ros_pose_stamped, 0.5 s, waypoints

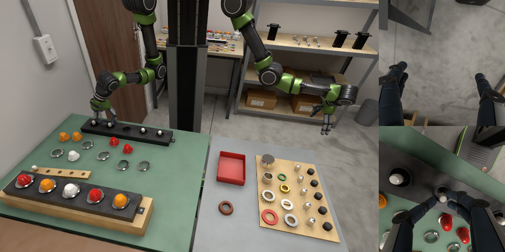R 323 -404 64, -3 9 -100, -34 93 10, 19, tips 0 -19 145, 12 18 147, -12 17 147. L 294 725 58, 0 0 -100, -100 0 0, 126, tips 0 75 145, 12 -74 147, -12 -74 147. Camera 1165 -7 761, -76 2 -65, 1 100 3
right_pose: {position: {x: 0.3232, y: -0.4035, z: 0.0641}, orientation: {x: 0.175, y: -0.983, z: -0.048, w: 0.007}}
right_gripper: {position: 0.0190}
right_thumb: {thumb_x: 0.0000, thumb_y: -0.0186, thumb_z: 0.1452}
right_index: {index_x: 0.0115, index_y: 0.0175, index_z: 0.1468}
right_middle: {middle_x: -0.0115, middle_y: 0.0174, middle_z: 0.1467}
left_pose: {position: {x: 0.2938, y: 0.7252, z: 0.0583}, orientation: {x: 0.707, y: -0.707, z: 0.000, w: 0.001}}
left_gripper: {position: 0.1261}
left_thumb: {thumb_x: 0.0000, thumb_y: 0.0752, thumb_z: 0.1454}
left_index: {index_x: 0.0115, index_y: -0.0741, index_z: 0.1465}
left_middle: {middle_x: -0.0115, middle_y: -0.0741, middle_z: 0.1465}

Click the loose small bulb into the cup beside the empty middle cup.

right_pose: {position: {x: 0.3238, y: -0.4034, z: 0.0640}, orientation: {x: 0.172, y: -0.984, z: -0.048, w: 0.008}}
right_gripper: {position: 0.0033}
right_thumb: {thumb_x: 0.0000, thumb_y: -0.0114, thumb_z: 0.1452}
right_index: {index_x: 0.0115, index_y: 0.0077, index_z: 0.1469}
right_middle: {middle_x: -0.0115, middle_y: 0.0086, middle_z: 0.1467}
left_pose: {position: {x: 0.2938, y: 0.7251, z: 0.0584}, orientation: {x: 0.707, y: -0.707, z: 0.000, w: 0.001}}
